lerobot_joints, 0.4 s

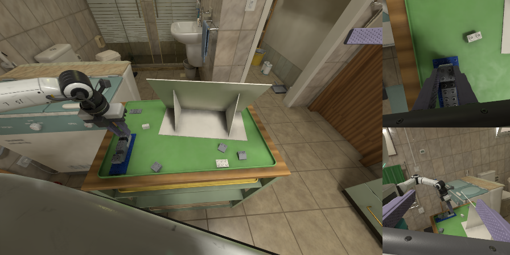R joints 55 51 -11 88 -40 88 -25, 435 -207 448, -3 100 -7, 94 1 -34, 128. L joints 105 83 -115 122 -102 75 59, 394 392 62, 17 5 -98, 32 -95 0, 31. Torso joints 394. Base. Head 15 50. Camera 144 19 499, 62 17 -77, 26 -97 0
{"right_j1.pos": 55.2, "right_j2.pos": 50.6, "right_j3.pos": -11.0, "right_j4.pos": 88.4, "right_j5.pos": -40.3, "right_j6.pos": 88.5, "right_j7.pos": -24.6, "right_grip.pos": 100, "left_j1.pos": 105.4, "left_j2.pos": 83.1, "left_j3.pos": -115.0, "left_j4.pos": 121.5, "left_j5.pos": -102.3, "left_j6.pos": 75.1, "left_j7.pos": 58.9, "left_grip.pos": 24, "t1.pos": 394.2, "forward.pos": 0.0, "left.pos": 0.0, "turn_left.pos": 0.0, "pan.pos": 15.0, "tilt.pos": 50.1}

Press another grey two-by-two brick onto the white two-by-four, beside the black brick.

{"right_j1.pos": 55.5, "right_j2.pos": 50.4, "right_j3.pos": -11.2, "right_j4.pos": 88.3, "right_j5.pos": -40.4, "right_j6.pos": 88.4, "right_j7.pos": -24.5, "right_grip.pos": 100, "left_j1.pos": 104.3, "left_j2.pos": 82.7, "left_j3.pos": -115.6, "left_j4.pos": 120.9, "left_j5.pos": -102.9, "left_j6.pos": 73.9, "left_j7.pos": 58.9, "left_grip.pos": 0, "t1.pos": 393.8, "forward.pos": 0.0, "left.pos": 0.1, "turn_left.pos": 0.0, "pan.pos": 15.1, "tilt.pos": 50.1}
